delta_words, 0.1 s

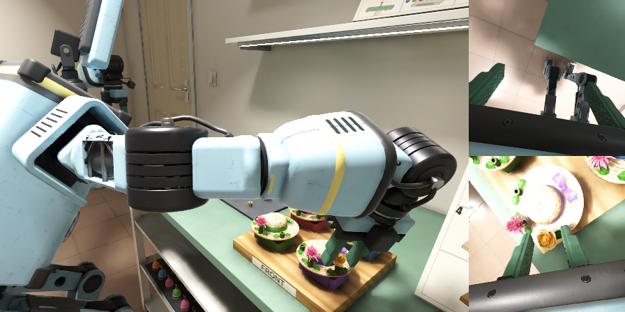R 181 311 398, -24 93 28, 96 18 21, 38. L -453 202 1071, 0 100 0, 73 0 -69, 110. Base. Camera 407, 0 31 95, 100 0 0

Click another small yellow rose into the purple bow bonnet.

R near 1 tipaway 2 tipright 7 L right 0 B500500500
